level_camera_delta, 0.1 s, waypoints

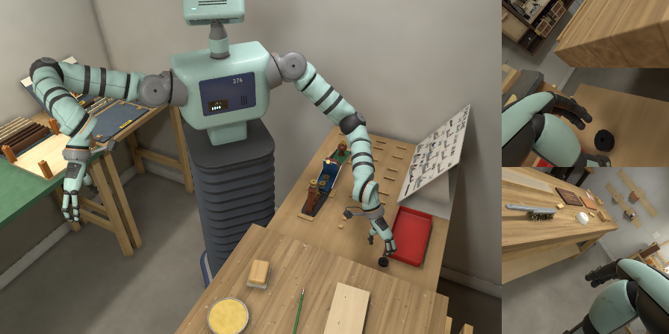R -449 661 681, 0 100 0, -22 0 -98, 81, tips 13 -10 103, 18 89 104, 3 90 105. L 374 1008 791, -1 100 0, -62 -1 78, 45, tips 13 -10 104, 20 -68 105, 5 -69 105. Base. Camera 1081, -3 63 77, 100 5 0

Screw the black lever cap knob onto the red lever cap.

R499500500500500500500 L517519491499488499499t500500500m500500500 B500500500
